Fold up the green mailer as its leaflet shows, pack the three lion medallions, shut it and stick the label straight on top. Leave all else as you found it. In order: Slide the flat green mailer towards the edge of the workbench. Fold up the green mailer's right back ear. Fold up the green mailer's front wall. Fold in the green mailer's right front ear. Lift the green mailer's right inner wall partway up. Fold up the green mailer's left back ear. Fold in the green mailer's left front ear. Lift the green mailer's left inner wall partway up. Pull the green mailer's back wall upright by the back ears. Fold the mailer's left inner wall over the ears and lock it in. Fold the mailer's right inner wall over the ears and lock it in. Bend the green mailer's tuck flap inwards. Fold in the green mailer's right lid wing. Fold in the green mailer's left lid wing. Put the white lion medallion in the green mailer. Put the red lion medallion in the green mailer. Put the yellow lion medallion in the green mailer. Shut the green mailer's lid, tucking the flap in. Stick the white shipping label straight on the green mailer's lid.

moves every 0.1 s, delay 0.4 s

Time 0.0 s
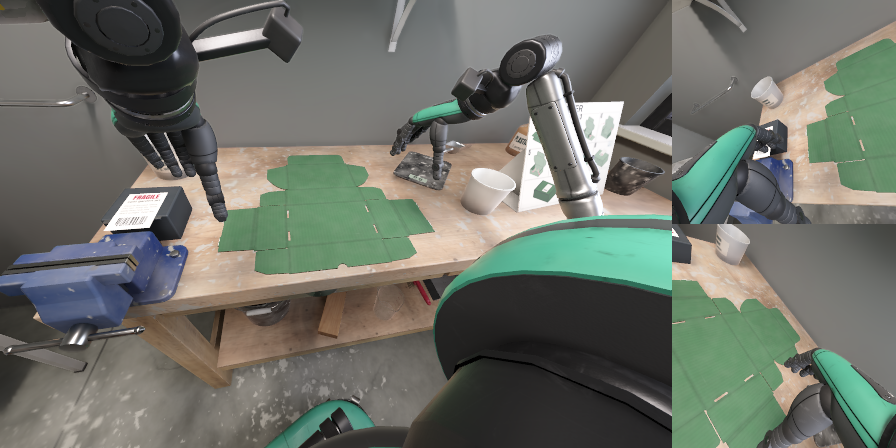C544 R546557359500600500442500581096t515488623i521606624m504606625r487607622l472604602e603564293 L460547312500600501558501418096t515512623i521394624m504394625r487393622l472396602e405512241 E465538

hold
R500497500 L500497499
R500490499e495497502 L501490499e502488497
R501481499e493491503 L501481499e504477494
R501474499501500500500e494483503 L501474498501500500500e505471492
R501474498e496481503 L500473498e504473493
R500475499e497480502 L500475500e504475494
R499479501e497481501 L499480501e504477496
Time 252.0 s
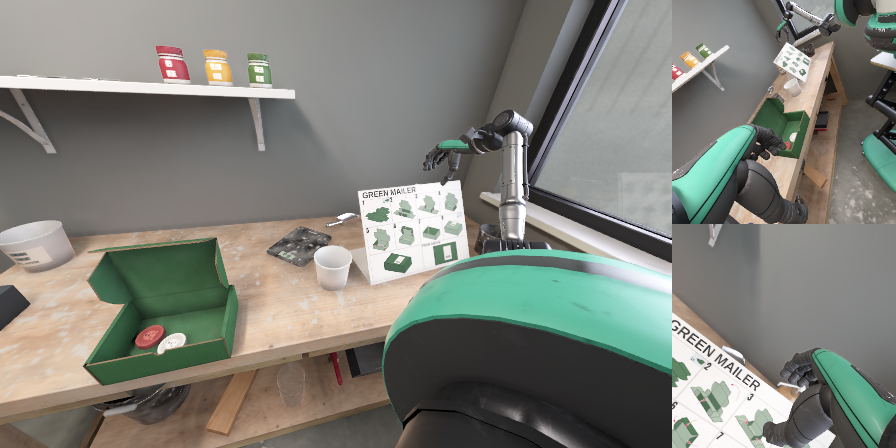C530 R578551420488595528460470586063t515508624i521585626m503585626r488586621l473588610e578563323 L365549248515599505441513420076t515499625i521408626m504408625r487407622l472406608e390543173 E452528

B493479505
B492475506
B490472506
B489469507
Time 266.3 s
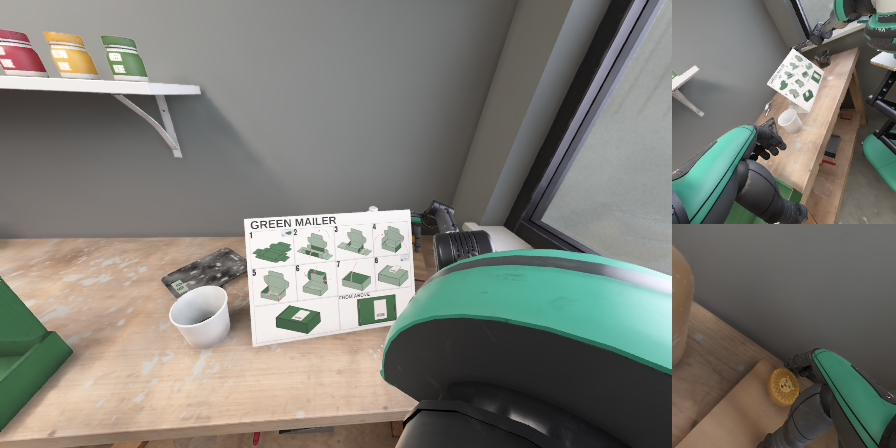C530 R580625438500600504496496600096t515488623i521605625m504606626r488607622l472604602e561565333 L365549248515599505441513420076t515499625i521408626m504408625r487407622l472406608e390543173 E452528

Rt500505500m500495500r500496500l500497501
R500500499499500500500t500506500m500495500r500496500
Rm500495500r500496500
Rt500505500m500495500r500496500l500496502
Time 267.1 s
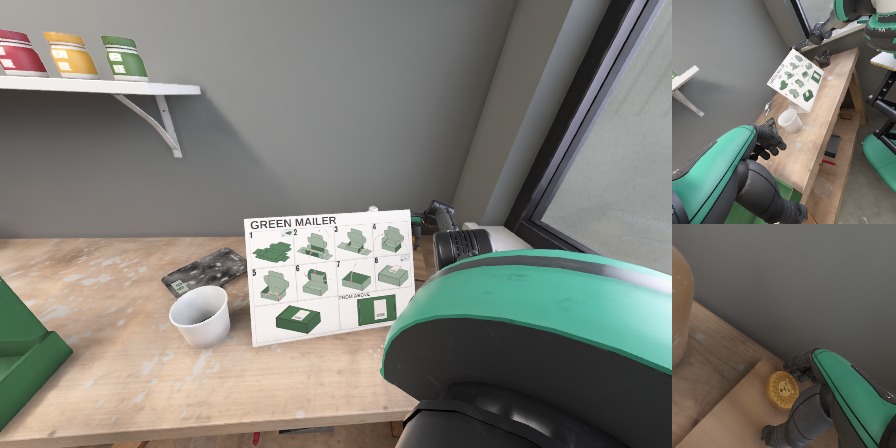C530 R580625438500600503496497600079t515504624i521602626m504595625r488596622l472597606e561564333 L365549248515599505441513420076t515499625i521408626m504408625r487407622l472406608e390543173 E452528

R500500500499500500500t500504500m500495500r500495500l500497500
Rt500504500m500495500r500495500
Rt500504500m500495500r500495500l500496500
R501500500t500504500m500495500r500495500l500497500
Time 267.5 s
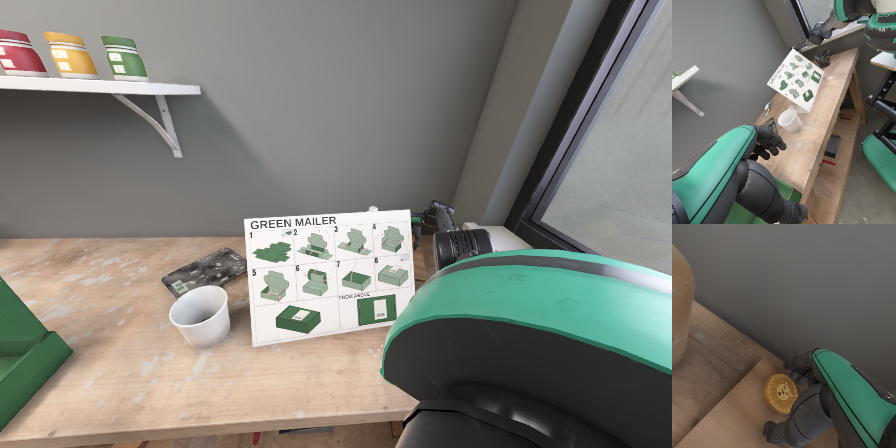C530 R580625438500600503496497600071t515509624i521602626m504588625r488589622l473584610e561564333 L365549248515599505441513420076t515499625i521408626m504408625r487407622l472406608e390543173 E452528

Rm500495500r500495500l500497500
Rt500503500m500495500r500495500l500497500
Rt500503500m500499500r500495500l500497500
Rt500506499i500499500m500499499r500507500l500511500
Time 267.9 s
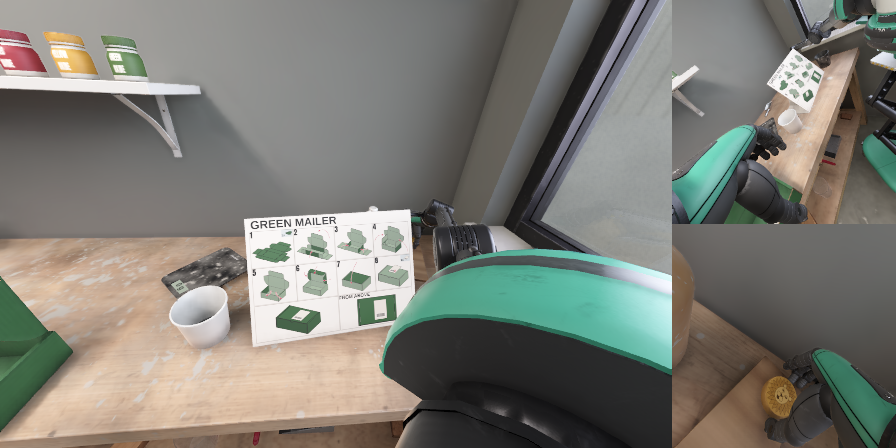C530 R580625438500600502496498600064t515513624i521602626m504582625r488583622l473580610e560562334 L365549248515599505441513420076t515499625i521408626m504408625r487407622l472406608e390543173 E452528

Rt501514498i500494501m500497499
Rt501519497i499492502m500494499
Rt500516498m500492499
Ri500497501m500488498r500499500l500498500
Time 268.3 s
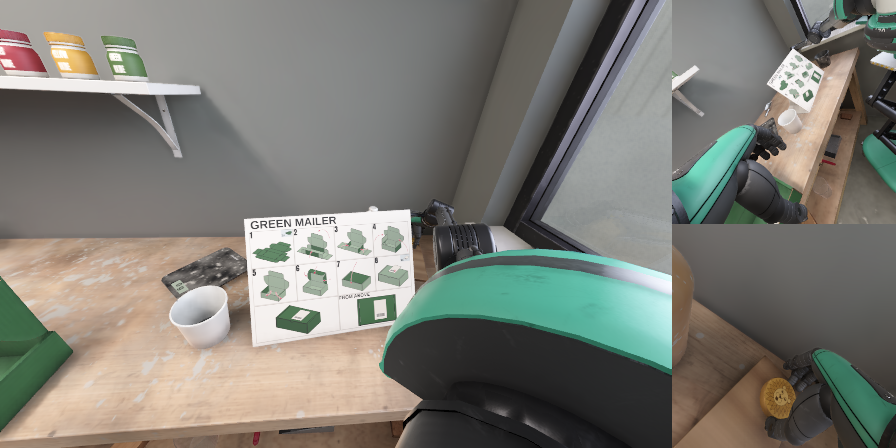C530 R580625438500600502496498600061t515514624i521602626m504579626r488577622l473577610e560562334 L365549248515599505441513420076t515499625i521408626m504408625r487407622l472406608e390543173 E452528

R500499500
R500498500m501486497
R500498500t499513497i500499500r500499500l500499500
R500497500
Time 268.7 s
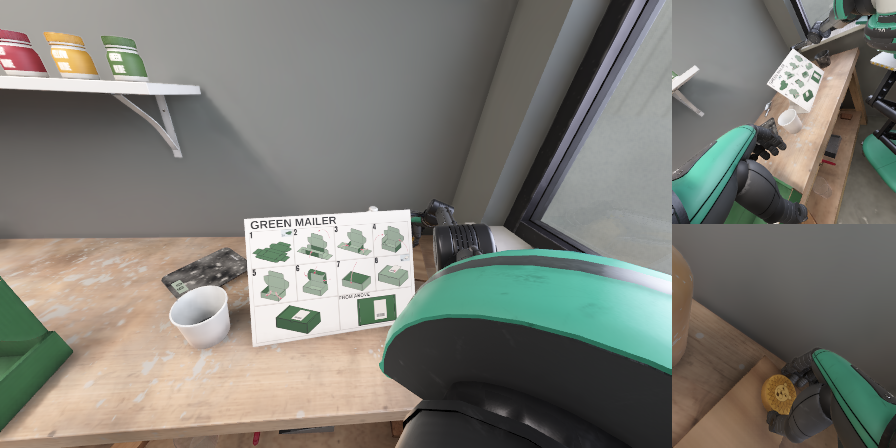C530 R580625438500600503496497600052t516521624i520593628m504582626r488586622l473588609e560562334 L365549248515599505441513420076t515499625i521408626m504408625r487407622l472406608e390543173 E452528

R500497499
hold
hold
hold
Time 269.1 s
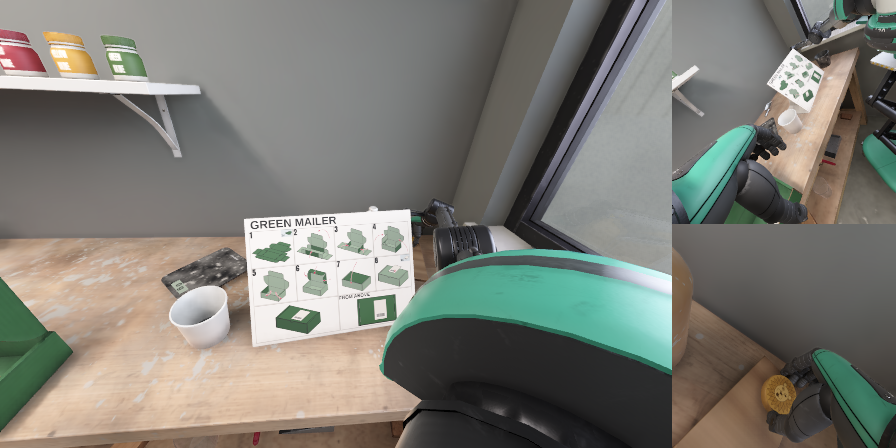C530 R580625438500600502496498600050t516521624i521590628m503582626r488585622l473586610e560562333 L365549247515599505441513420076t515499625i521408626m504408625r487407622l472406608e390543173 E452528

R501497494499497500500
R501494489499493500500
R500493486499492500500t498513497
R500490486500492500500
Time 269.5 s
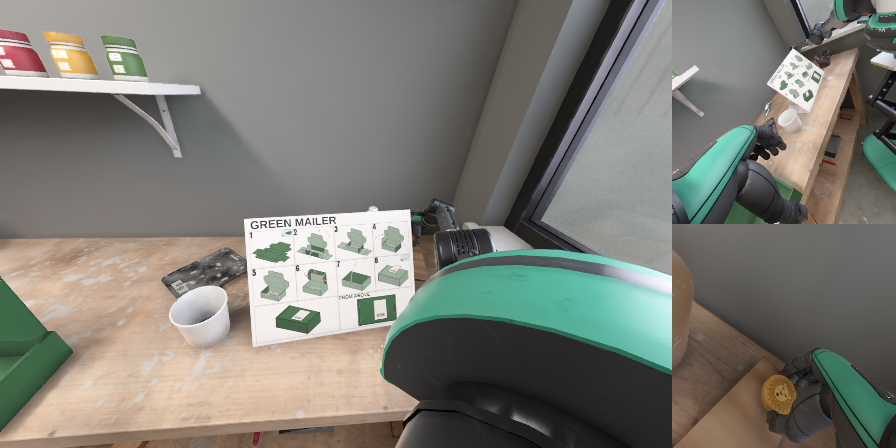C530 R580624438500600502496498600050t516521624i521590628m504582626r488584622l473586610e561564333 L365549248515599505441513420076t515499625i521408626m504408625r487407622l472406608e390543173 E452528

R500484485500491500500
R500477485499491500500
R501467486499490500500
R501460487500489501500
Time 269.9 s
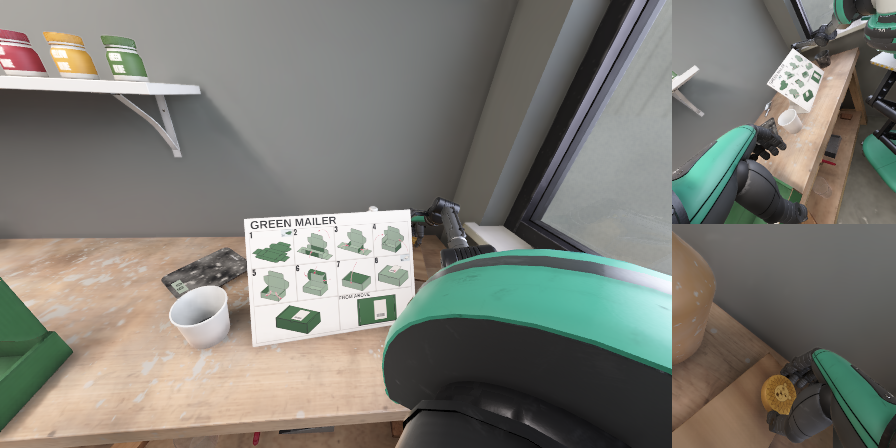C530 R580622434500600501488499599050t516521624i521590628m504582626r488584622l473586610e564571328 L365549247515599505441513420076t515499625i521408626m504408625r487407622l472406608e390543173 E452528

R501454489502490501500
R501450491503492501500
R501448492504493502500
R501447493504494503500
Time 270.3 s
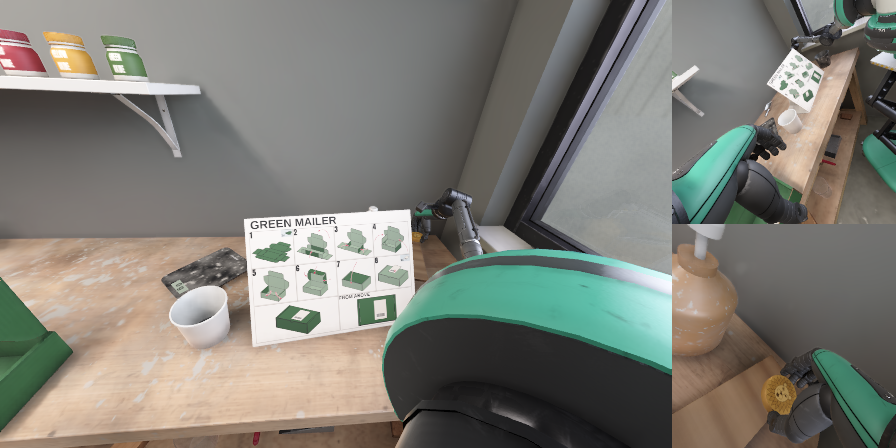C530 R580613427500600501475499597050t515521624i521590628m504582626r488584622l473585610e570575323 L365549247515599505441513420076t515499625i521408626m504408625r487407622l472406608e390543173 E452528

R501448493504494502500
R501448493504494502500
R500448494505495503500
R500448495505495503500
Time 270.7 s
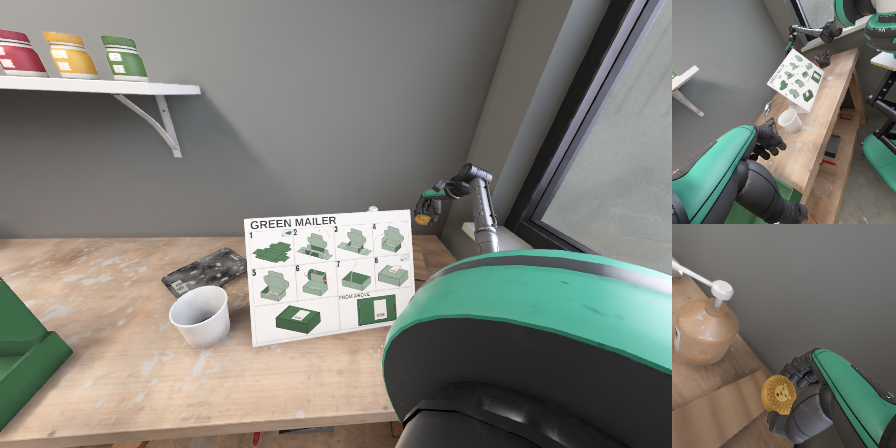C530 R581592423499600506462494592050t515521624i521590628m504582626r488584622l473585610e574572323 L365549248515599505441513420076t515499625i521408626m504408625r487407622l472406608e390543173 E452528

R500448494505495503500t498513498
R500451494505496503500
R500470497
R500490499
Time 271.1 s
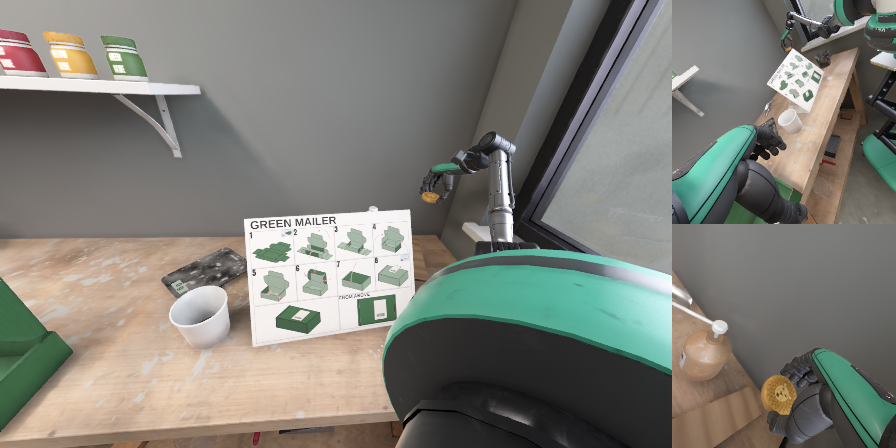C530 R581569420494599512455486588050t515521624i521590628m504582626r488584622l473585610e576565325 L365549248515599505441513420076t515499625i521408626m504408625r487407622l472406608e390543173 E452528

hold
hold
hold
R495499493500499500500t499518496i500497500m501485497r500499500
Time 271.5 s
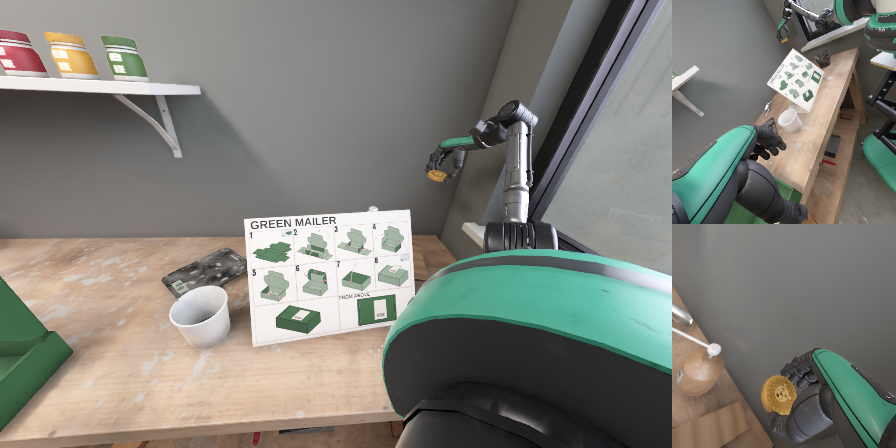C530 R581550419490598518451479584050t515520624i521590628m504582626r488584622l473585610e578556326 L365549248515599505441513420076t515499625i521408626m504408625r487407622l472406608e390543173 E452528

R490498486t500524493i500493500m501483496
R488498483499499499500t500525493m501482496
R488498483498498499500t500525493i500495500m501480495
R488498483498498499500r500499500l500499500e500510496
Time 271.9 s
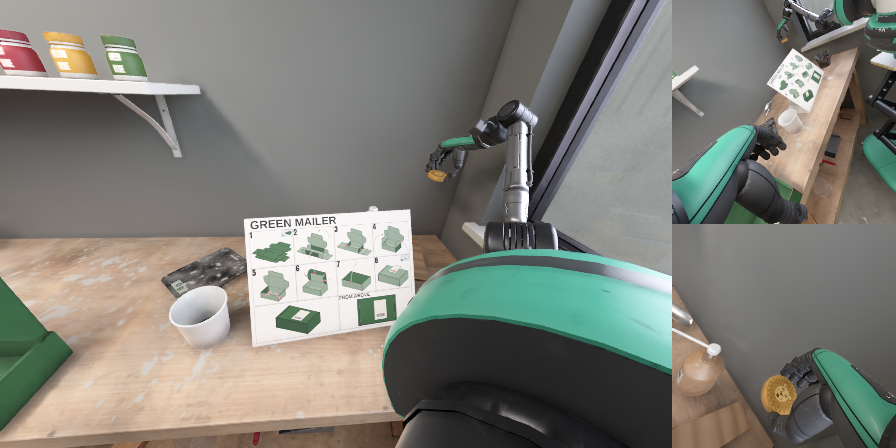C530 R581550418490598518451479584050t514520624i521589628m504582626r488584622l473585610e578555326 L365549247515599505441513420076t515499625i521408626m504408625r487407622l472406608e390543173 E452528

R489498484i500494500m501479495
R494499490499499500500
hold
R500499500
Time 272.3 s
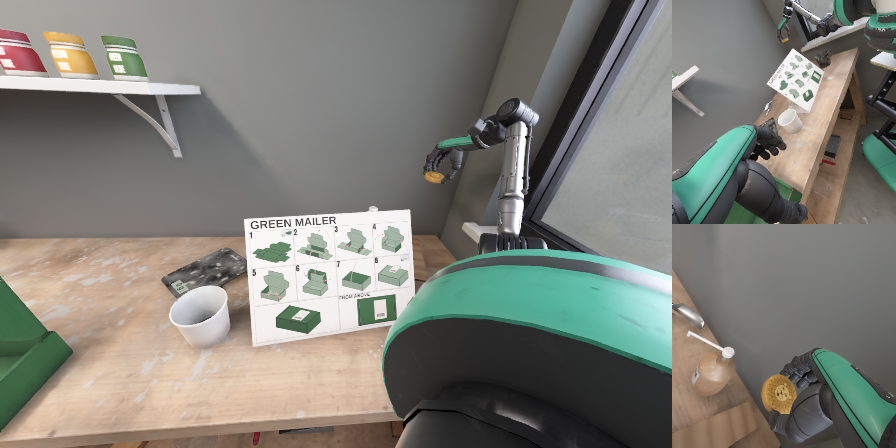C530 R576550412491598517449481584047t515522624i521586628m504583626r488583622l473585610e576562325 L365549248515599505441513420076t515499625i521408626m504408625r487407622l472406608e390543173 E452528

hold
hold
B501503498
B502509495
